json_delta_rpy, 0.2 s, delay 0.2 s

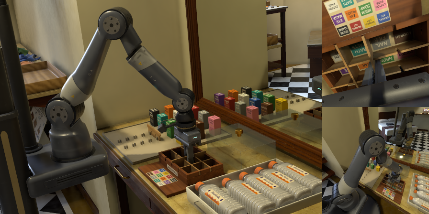R 392 -270 40, 0 0 -100, 7 100 0, 3. Base. Camera -308 -1479 700, 43 85 -31, 87 -48 -10

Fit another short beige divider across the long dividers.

{"arm": {"position": {"x": -0.3, "y": -0.3, "z": -1.7}, "grip": 0.14}}
